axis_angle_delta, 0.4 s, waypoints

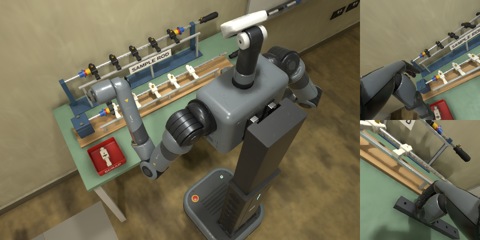R 397 -322 45, -1 0 -100, 97 -24 -1, 4, tips 17 36 123, 24 57 124, 6 56 124, -13 41 64. L 468 337 372, 0 0 -100, -100 0 0, 96, tips 17 13 122, 29 -106 123, 6 -107 125, -18 -107 121. Base. Camera -323 515 1390, 44 -30 -85, -63 -78 -4

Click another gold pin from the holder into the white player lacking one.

right position: 0.9 0.7 3.3; rotation: 0.01 -0.01 1.00 1.5; gripper: 0.0; thumb: 0.1 0.7 -0.2; index: 0.0 -0.4 -0.1; middle: 0.0 -0.5 -0.2; ring: 0.0 0.0 -0.4
left position: 0.0 0.0 0.0
base: 0.0 0.0 0.0
